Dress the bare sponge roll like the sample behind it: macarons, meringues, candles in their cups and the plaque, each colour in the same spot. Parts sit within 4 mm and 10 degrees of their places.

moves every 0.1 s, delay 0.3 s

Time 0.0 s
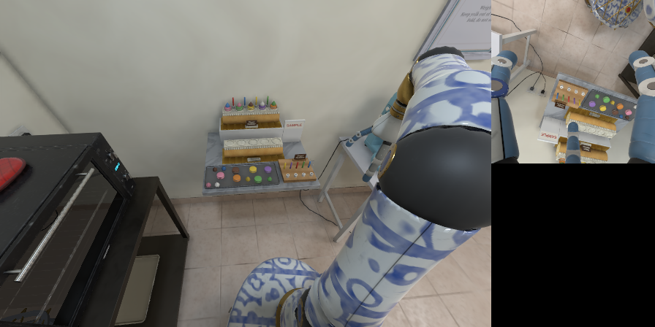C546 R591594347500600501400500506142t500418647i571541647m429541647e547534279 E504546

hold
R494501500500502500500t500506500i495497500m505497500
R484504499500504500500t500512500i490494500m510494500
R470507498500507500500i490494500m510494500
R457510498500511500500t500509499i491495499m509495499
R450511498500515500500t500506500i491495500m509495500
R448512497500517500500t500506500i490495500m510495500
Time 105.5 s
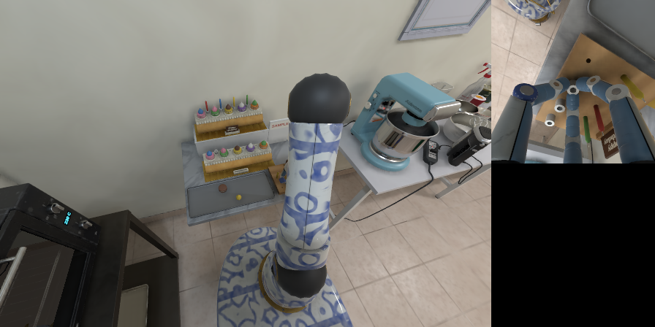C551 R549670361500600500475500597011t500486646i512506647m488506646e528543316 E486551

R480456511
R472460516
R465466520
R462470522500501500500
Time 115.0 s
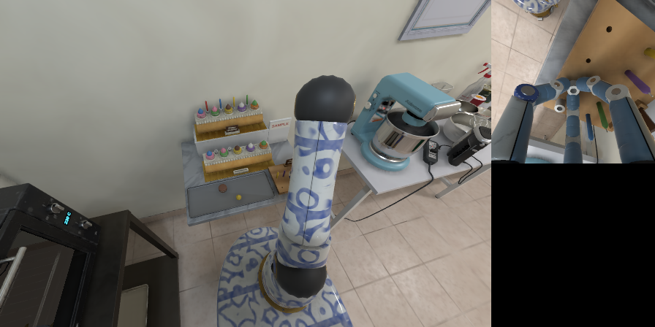C551 R558670364500600500475500597011t500487647i511507647m488507647e532545319 E486551

R500489500
R499477501
R492465505
R484459511
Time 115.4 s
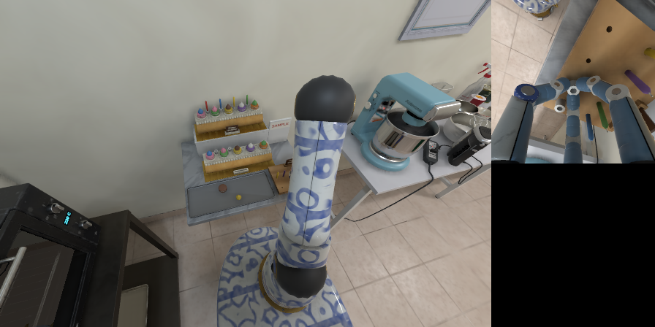C551 R558670364500600499475501597011t500487647i511506647m488507647e532545319 E486551

R474459517
R467463522
R462468525500500500500
R459472526
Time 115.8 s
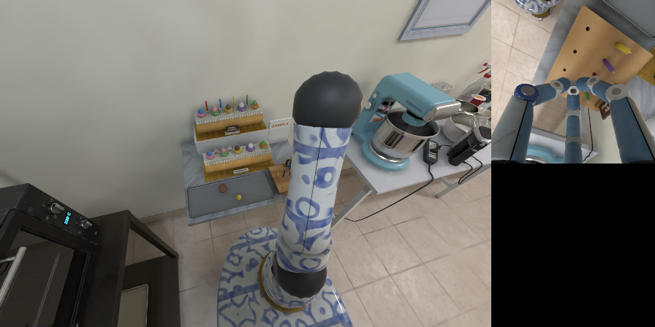C551 R554654367500600500475500597011t500487647i511506647m488507647e529540312 E486551

R457475528
R456479528
R455483529m507495496
R454487529
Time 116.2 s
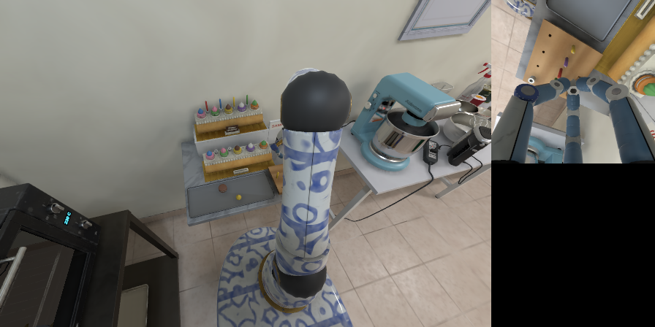C551 R537640378500600500475500597011t500487647i511506647m488507647e523539308 E486551

R454492530
R454496530
R455506529
R458516526
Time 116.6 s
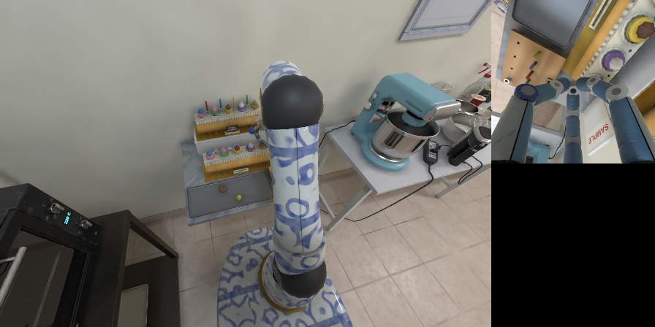C551 R517633390500600499475501597011t500487647i511506647m488507647e517542313 E486551

R470527519
R482533512
R492529505
R498520501
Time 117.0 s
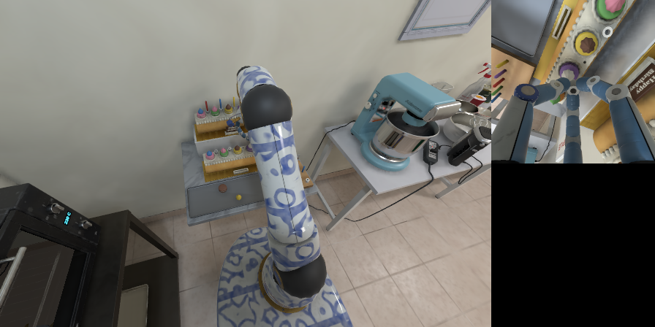C551 R498637401500600499475501597011t500487647i511506647m488507647e508552324 E486551

R501510500
R501504500
hold
hold
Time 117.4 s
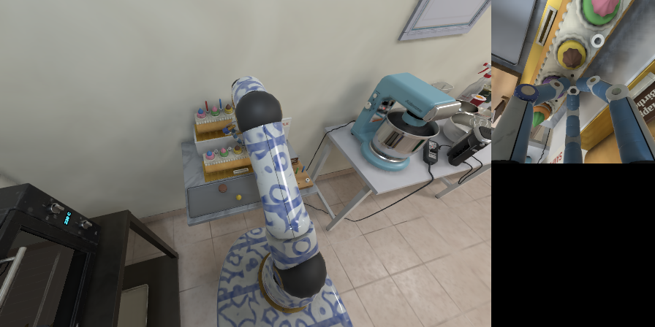C551 R495648404500600499475500597011t500487647i511506647m488507647e505558329 E486551

hold
R500502499
R500504499
R500505499
R500505500
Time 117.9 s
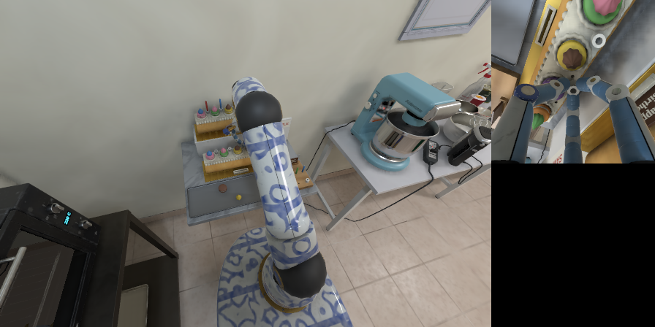C551 R495649404500600500475500597011t500487647i511506647m488507647e505558329 E486551

R500505500
R500505500
R500505499
R500505499
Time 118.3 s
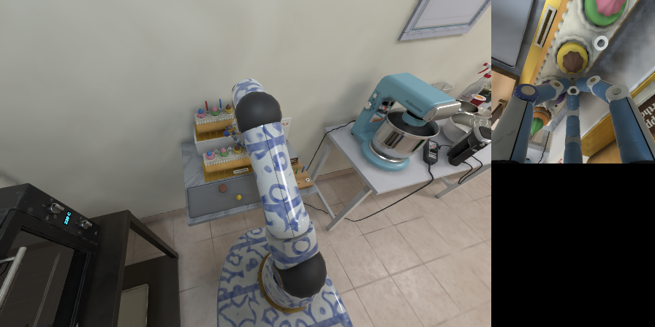C551 R495651404500600500475500597011t500487647i511506647m488507647e505558329 E486551

R500504500
R500501500
Ri493497497m507495496
hold
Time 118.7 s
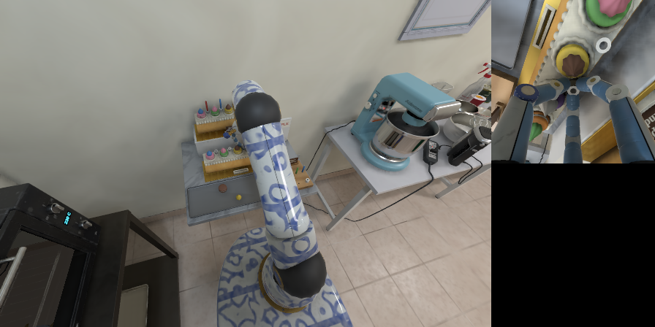C551 R495653403500600500475500597011t500487647i511506647m488507647e505559330 E486551

R500500500t500504498i494498497m506496497
Rt500502499i498499499m502499499
Rt500499500i501500500m500501500
Rt500499500m499501500
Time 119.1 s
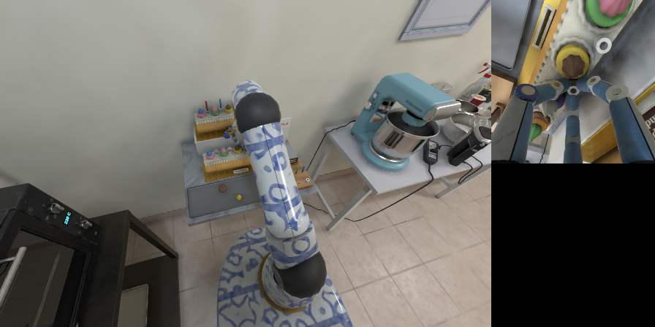C551 R495653403500600500475500597011t500487647i511507647m488507647e505559330 E486551

Rt500498500i502500500m498501500
Rt500497500i502501500m498501500
Rt500497500i503501500m498501500
Rt500497500i502501500
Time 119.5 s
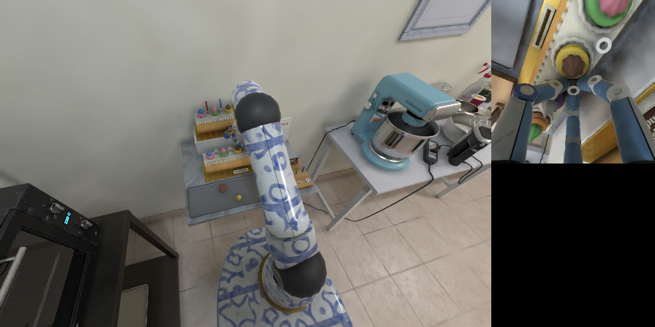C551 R495653403500600500475500597014t500486647i513507647m486508647e505559330 E486551

hold
Rt500498500
Rt500499500
Rt500501500
Rt500501500
